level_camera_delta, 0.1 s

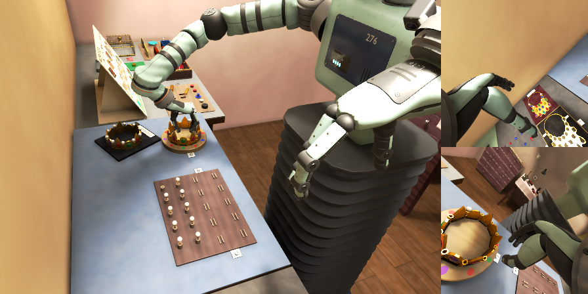R -85 557 816, 6 100 -5, 98 -5 17, 27, tips 12 20 104, 20 60 105, 5 59 105. L 128 189 218, 0 100 0, 94 0 35, 81, tips 13 10 103, 18 -89 104, 3 -90 105. Base. Camera 651, 3 61 79, 100 -6 0

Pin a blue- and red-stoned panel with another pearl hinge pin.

R499500468501541502499t500500500i500500500m500500500 L500500501 B500500500
